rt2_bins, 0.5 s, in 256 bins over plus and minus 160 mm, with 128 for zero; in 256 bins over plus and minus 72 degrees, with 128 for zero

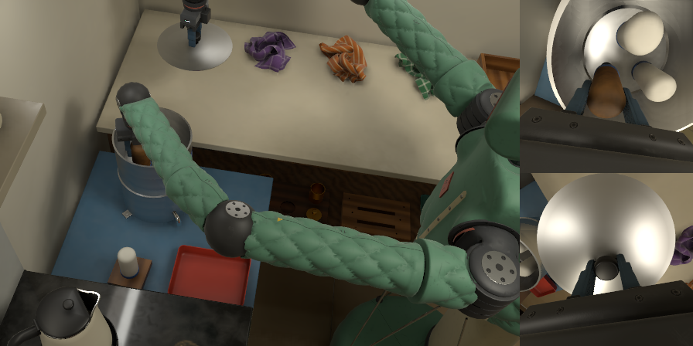R 940 -390 409, 0 0 -100, -4 -100 0, 35. L 983 -29 276, 0 0 -100, -90 -43 0, 49. Camera 478 941 1608, 10 -60 -80, -96 -26 8

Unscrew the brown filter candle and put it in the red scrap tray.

0 128 128 128 128 128 128 197 122 131 218 128 128 116 164
